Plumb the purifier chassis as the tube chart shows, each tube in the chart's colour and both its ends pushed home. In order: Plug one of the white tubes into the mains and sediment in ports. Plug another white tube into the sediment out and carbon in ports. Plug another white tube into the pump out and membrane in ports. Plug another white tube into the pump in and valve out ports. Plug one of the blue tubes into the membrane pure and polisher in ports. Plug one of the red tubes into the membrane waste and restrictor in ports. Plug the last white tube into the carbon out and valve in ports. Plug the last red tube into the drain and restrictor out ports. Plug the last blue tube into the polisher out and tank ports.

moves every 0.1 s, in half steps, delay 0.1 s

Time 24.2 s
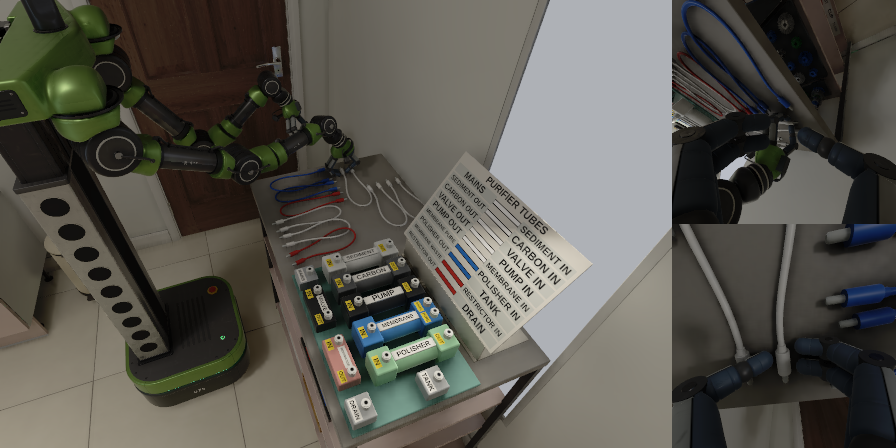C544 R510727551502600501404502471021t500481629i512519631m488519630e430669484 L471699570540579454537532587026t500522629i512479631m488479631e377697551

R498512497t500499501
R499498498
hold
Rt500498502
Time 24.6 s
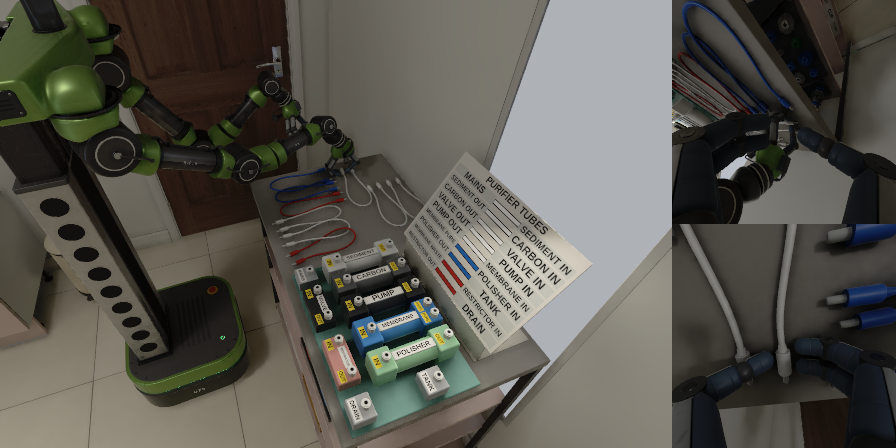C544 R510727551502600501404502471021t500481629i512519630m488519630e430668484 L471700570540579454537532587026t500522629i512479631m488479631e377697551

hold
Rt500497502
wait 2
R495498497
hold
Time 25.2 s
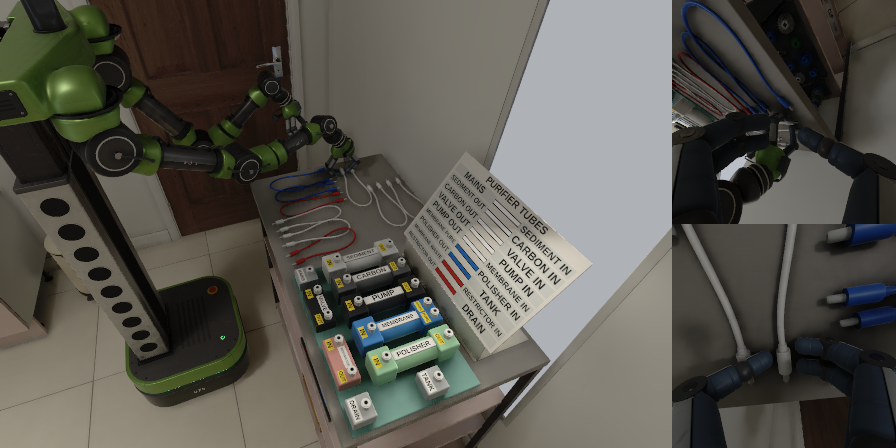C544 R510727551502600501404502471022t500480630i512519631m488519630e430669484 L471699570540579454537532587026t500522629i512479631m488479631e377697551

R495504497
R496508495
hold
hold
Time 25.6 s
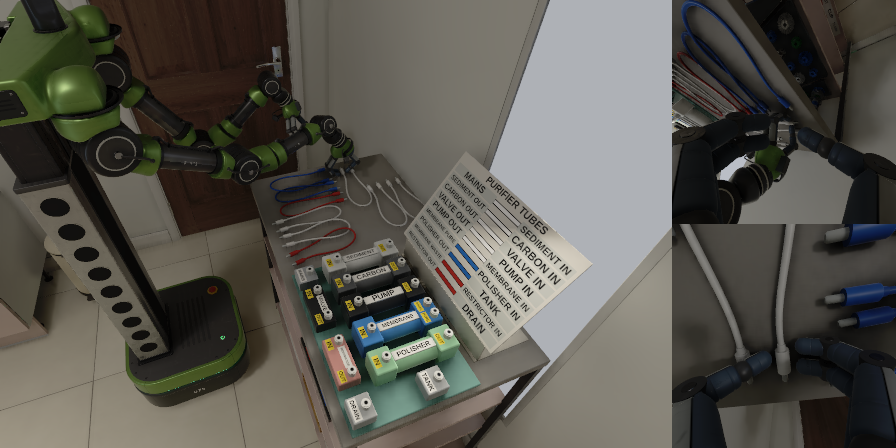C544 R509727551502600501404502471023t500479630i512519631m488519630e430669484 L471699570540579454537532587026t500522629i512479631m488479631e377697551

R498508497498500501500
hold
Rt500499501
Rt500499501
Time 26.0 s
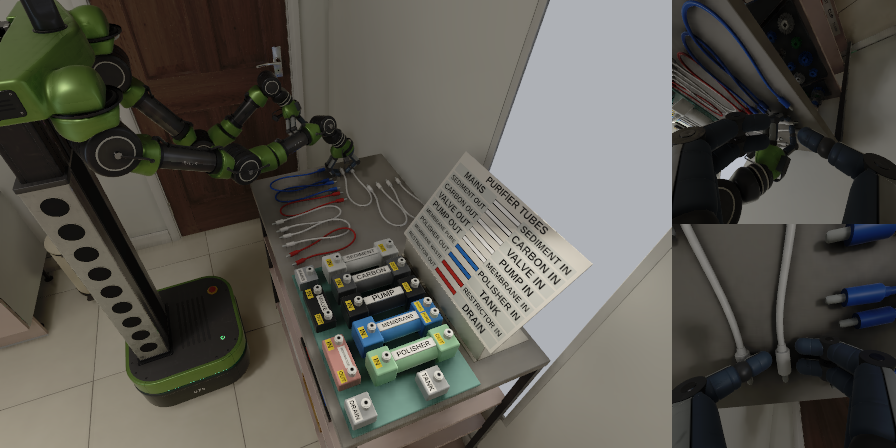C544 R510727551502600501404502471022t500480629i512519631m488519630e430669484 L471700570540579454537532587026t500522629i512479631m488479631e377697551

hold
Rt500504501i500495500m500496501 L500498497
L502498496
Rt500505500i500495500m500495500 L505498493
Rt500505500i500495500m500495500 L507498492
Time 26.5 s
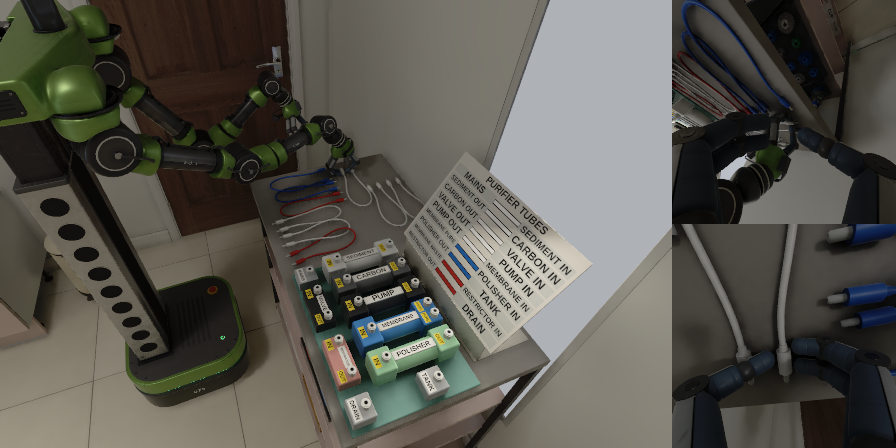C544 R510727551502600501404502471015t500483629i512515631m488515631e430669484 L472700570540579454537532587026t500522629i512479631m488479631e377697551

R493506495i500495500m500495500 L510498490
Rt500502501i500495500m500495500 L511498488
R495504497t500502499i500498499m500498499 L514498486
R498502497500500500500t500510493i500493495m500493495 L517498486
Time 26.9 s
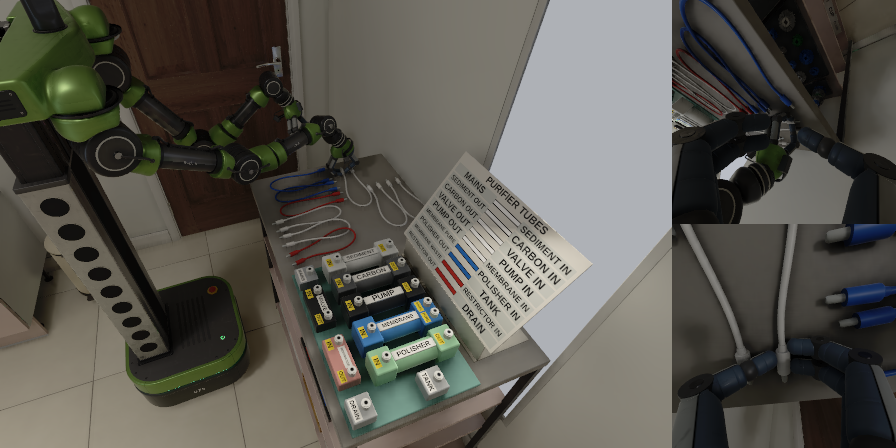C544 R510727551502600501404502471010t500485629i512511631m488512631e430669484 L474699569540579454537532587026t500522629i512479631m488479631e378697550

R498492497t500517488i500488492m500488492 L520498484
R498472497t500518487i500486491m500486491 L522498480
R499442498t500515490i500487493m500487493 L524498479
R499406498t500511494i500490495m500489495 L527498476
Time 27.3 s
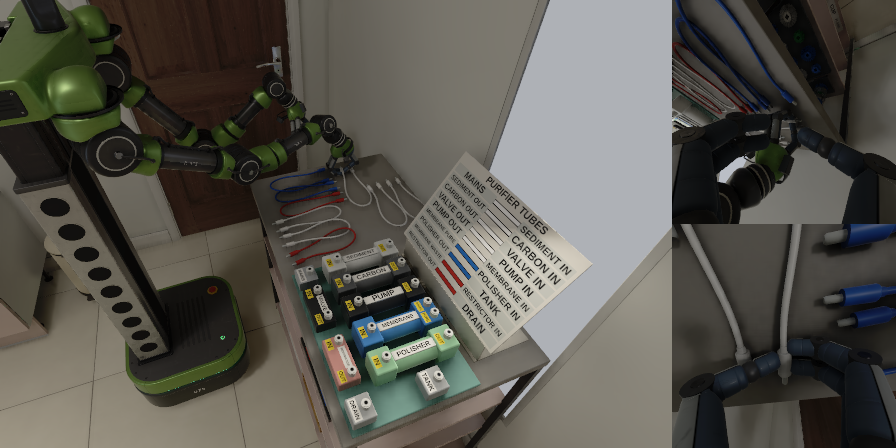C544 R509724551502600501404502471006t500489626i512511630m488512630e430669484 L477699566540579454537532587026t500522629i512479631m488479631e380696550

R498376497504502502500t500510495m500490495 L528498475
R499352496513510507500 L532498472
R502340496524520514500 L532498472
R505336493533528522500t500512493i500489494m500489494 L533498471
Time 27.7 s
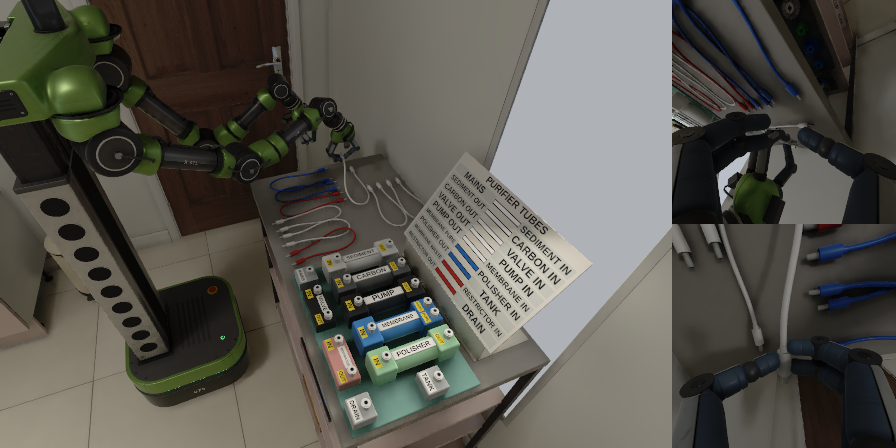C544 R509704551500600506403501475006t500488627i512511630m488512630e432667484 L482699563540579454537532587026t500522629i512479631m488479631e383694548

R507336492541532526500t500513492i500488493m500487493 L533498471
R508338491545534528500t500515490i500486492m500486492 L532498472
R513340490545536528500t500516489i500485491m500485491 L530496474
R517342489548538528500t500513492i500487493m500487493 L527496473
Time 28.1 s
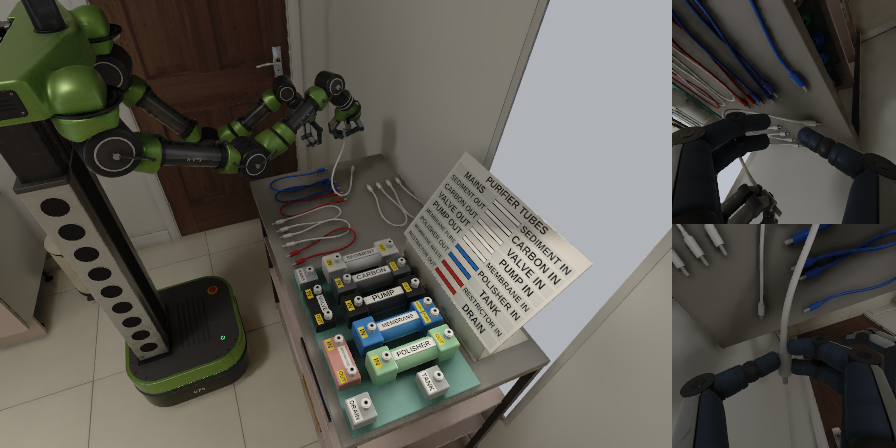C544 R511679551489595530401491492006t500489626i512511630m488512630e439660482 L487699558540579454537532587026t500522629i512479631m488479631e387692547

R521344488548538528500t500514491i500487492m500486492 L524498476
R527346486550538527500 L525498477
R532348485550538527500 L524498479
R534350485552538527500 L522496480
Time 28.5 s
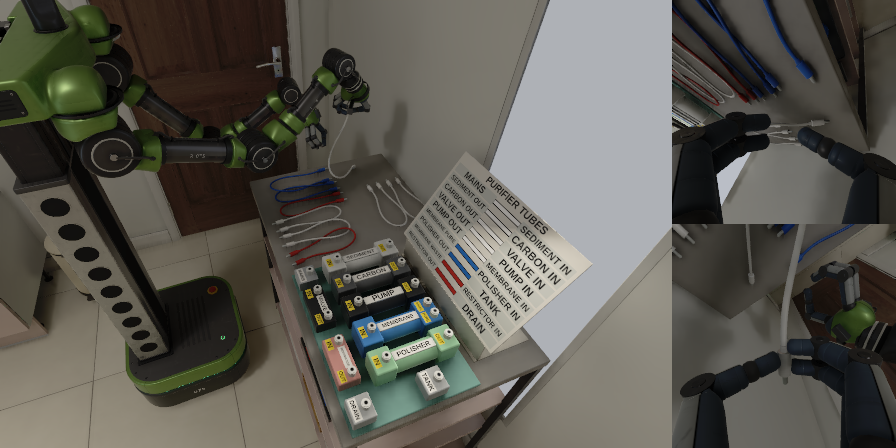C544 R515654550485581556403476509006t500489626i512511630m488512630e446652479 L492699555540579454537532587026t500522629i512479631m488479631e389690546

R539352482552538527500 L521498481
R542354482554538529500 L519498482
R546358481554540529500 L518498483
R549362481556542529500 L516498485
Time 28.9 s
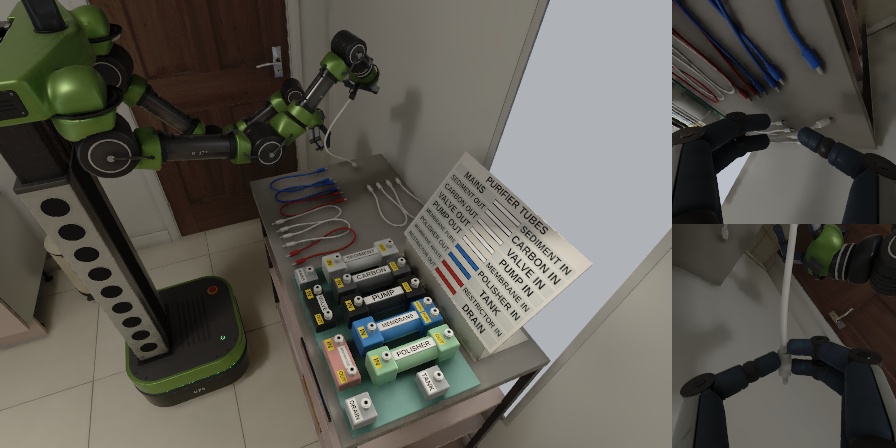C544 R522631548489560579411458519006t500489626i512511630m488512630e453644474 L495699552540579454537532587026t500522629i512479631m488479631e391689545

R551374480558542531500 L514498486
R549390481558540531500 L513498487
R542426482551536529500 L511498488502500499500
R530476486539528523500i500486492 L510498490
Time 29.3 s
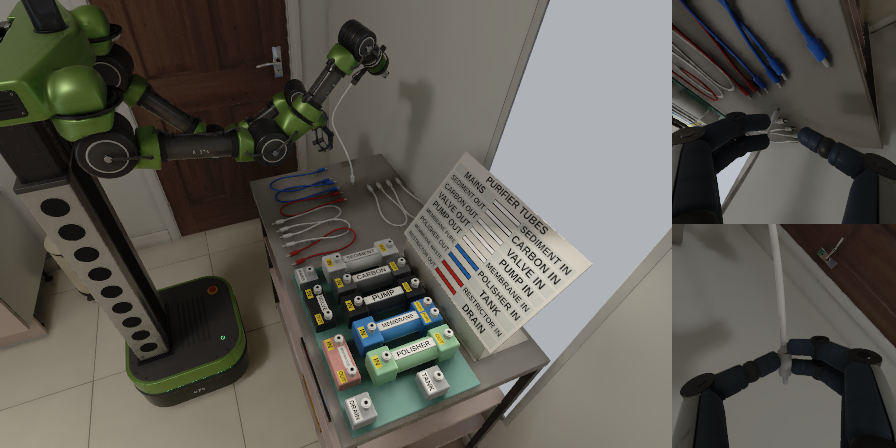C544 R530613546500532595424438522006t500489626i512511630m488512630e457640468 L498699550540579454537532587026t500522629i512479631m488479631e393688544

R519518492524518514500t500515490i500485491m500485491 L508498491
R508544497 L507498492
R502550499 L505498493
R497548500503500500500t500514491i500486492m500486492 L503498495
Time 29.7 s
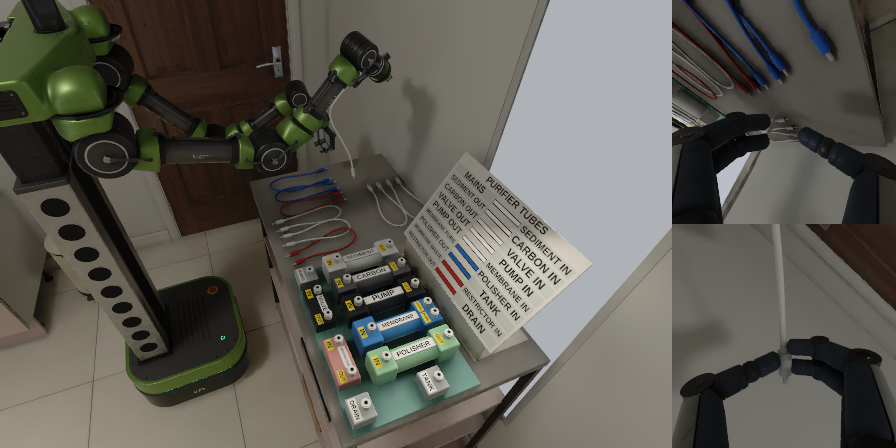C544 R533616545506523597430432520005t500489626i512511630m488512630e456645467 L499699549540580455537531588026t500522629i512479631m488479631e394687543

R496536498t500511494i500489494m500489494
R496522498t500510494i500490494
L499498498
Rt500511494
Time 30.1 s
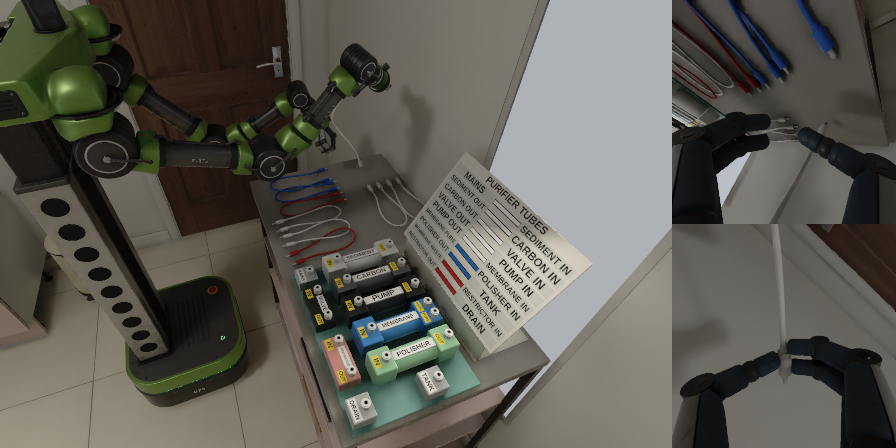C544 R533622545506522597430431520006t500488627i512511630m488512630e455650466 L500699549540580455537531588026t500522629i512479631m488479631e394687543

hold
hold
hold
hold
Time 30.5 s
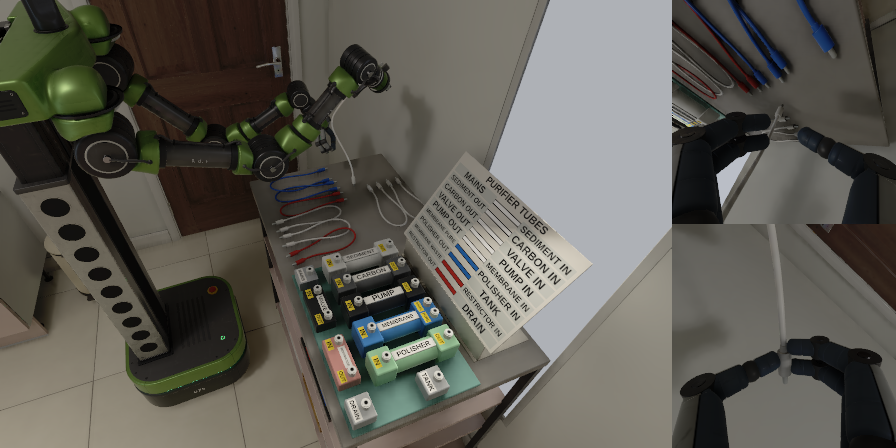C544 R533622545506522597430431520006t500488627i512511630m488512631e455650466 L500699549540580455537531588026t500522629i512479631m488479631e394687543

L496498501
hold
hold
hold
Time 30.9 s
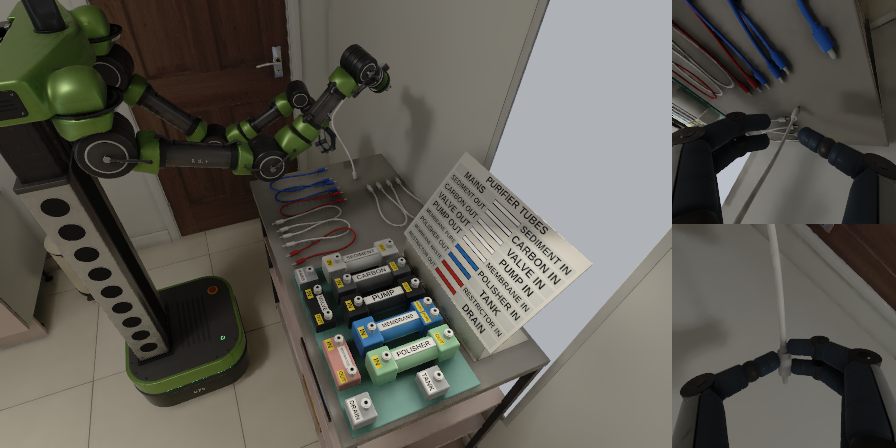C544 R533622545506522597430431520006t500488627i512511630m488512630e455650466 L499699549540580455537531588026t500522629i512479631m488479631e394687543

hold
hold
hold
hold
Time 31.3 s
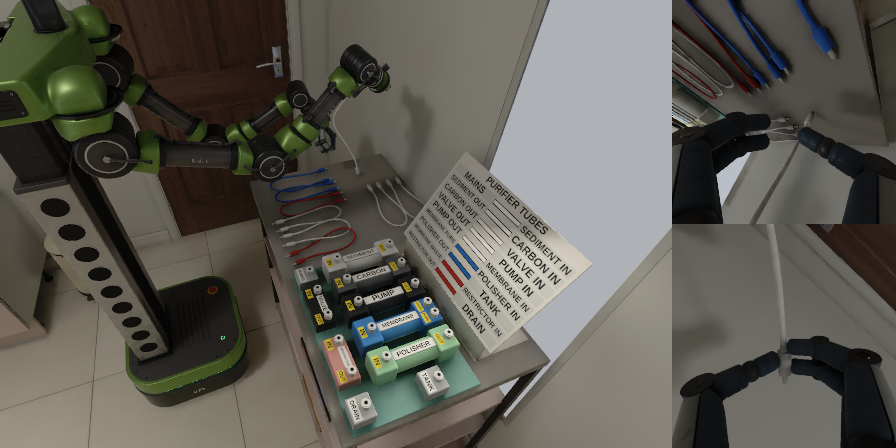C544 R533622545506522597430431520006t500488627i512511630m488512630e455650466 L499699549540580455537531588026t500522629i512479631m488479631e394687543

hold
hold
hold
hold
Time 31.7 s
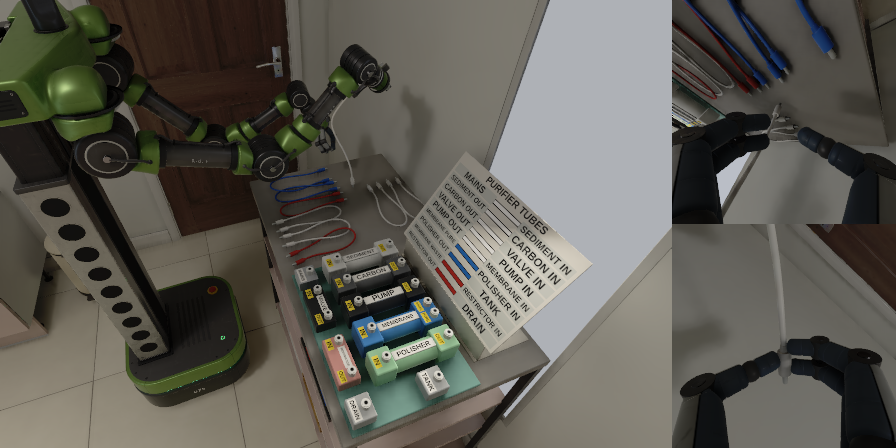C544 R533622545506522597430431520006t500488627i512511630m488512630e455650466 L499699549540580455537531588026t500522629i512479631m488479631e394687543

hold
hold
hold
hold
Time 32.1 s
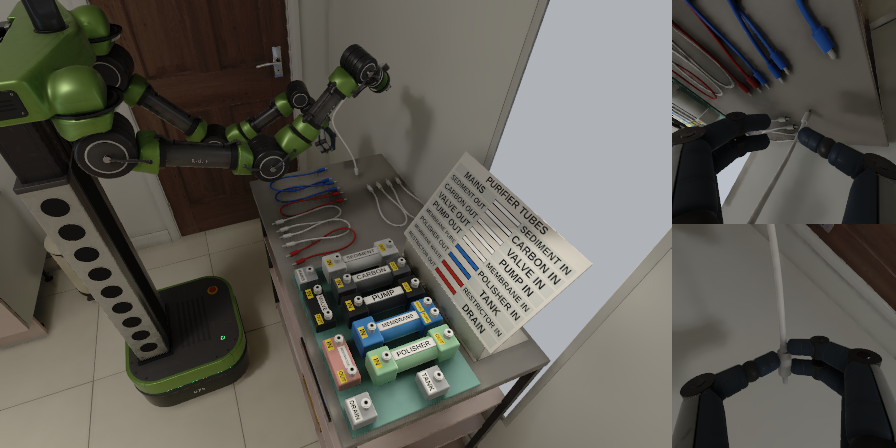C544 R533622545506522597430431520006t500488627i512511630m488512630e455650466 L499699549540580455537531588026t500522629i512479631m488479631e394687543

hold
hold
hold
hold
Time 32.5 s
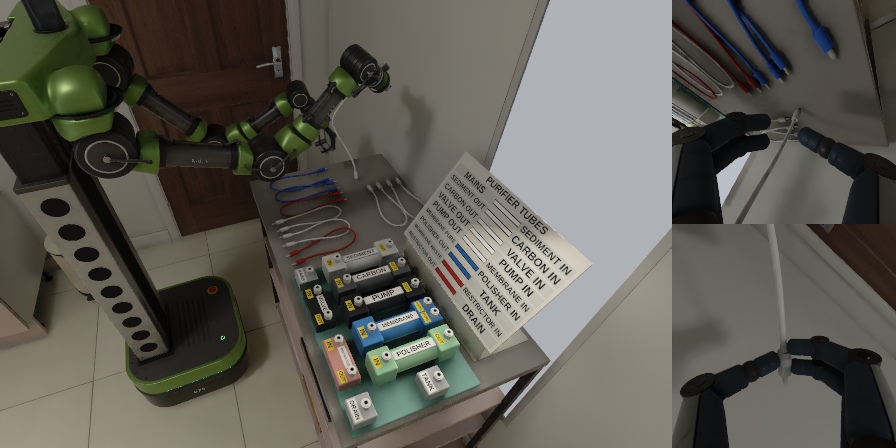C544 R533622545506522597430431520006t500488627i512511630m488512630e455650466 L499699549540580455537531588026t500522629i512479631m488479631e394687543

hold
hold
hold
hold
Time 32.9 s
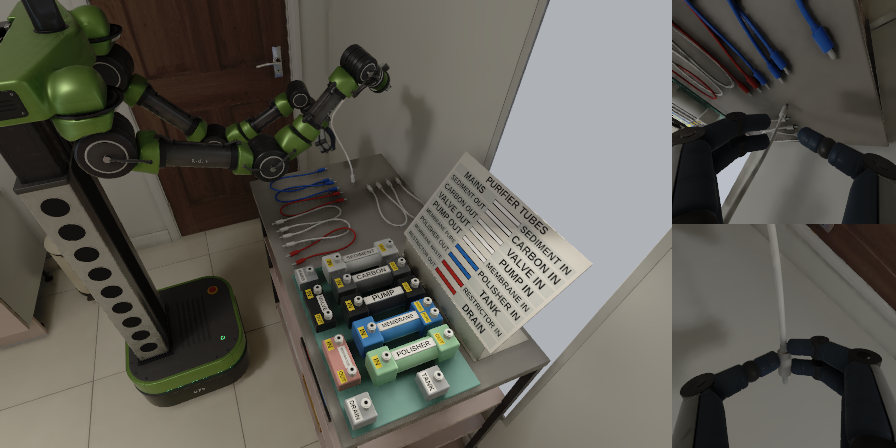C544 R533622545506522597430431520006t500488627i512511630m488512630e455650466 L499699549540580455537531588026t500522629i512479631m488479631e394687543

hold
hold
hold
R497510500
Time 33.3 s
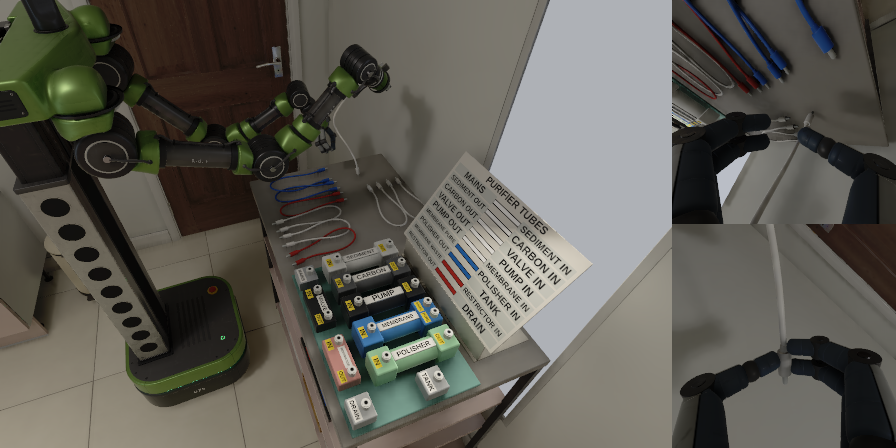C544 R533622545506522597430431520006t500488627i512511630m488512630e455650466 L499699549540580455537531588026t500522629i512479631m488479631e394687543

R497518500
R497518500
hold
hold
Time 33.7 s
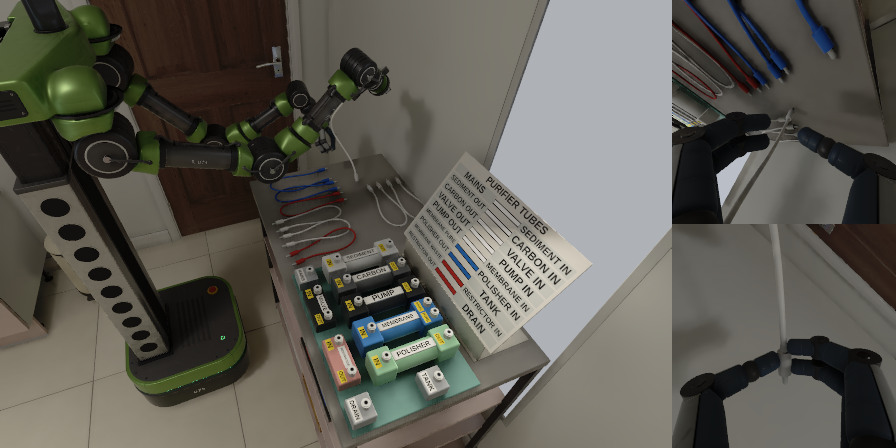C544 R533625545506522597430431520006t500488627i512511630m488512631e454652465 L499699549540580455537531588026t500522629i512479631m488479631e394687543

hold
hold
hold
hold
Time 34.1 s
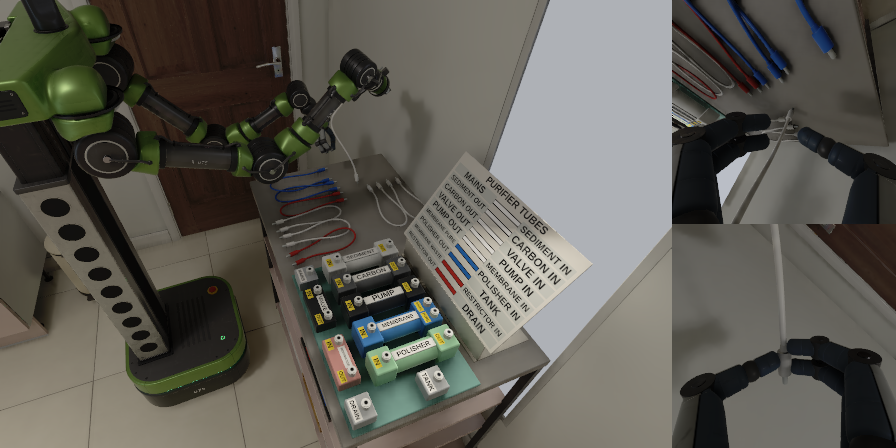C544 R533625545506522597430431520006t500488627i512511630m488512631e454652465 L499699549540580455537531588026t500522629i512479631m488479631e394687543

hold
hold
hold
hold
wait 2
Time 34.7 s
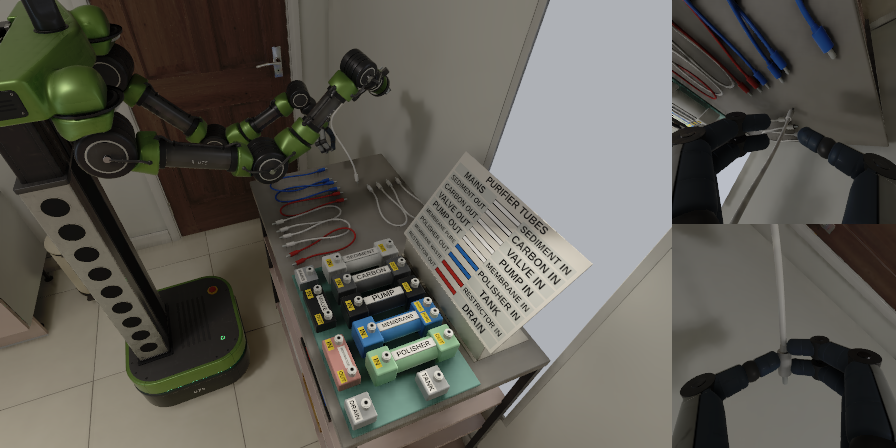C544 R533625545506522597430431520006t500488627i512511630m488512631e454652465 L499699549540580455537531588026t500522629i512479631m488479631e394687543

hold
hold
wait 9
R497510500
R496518498
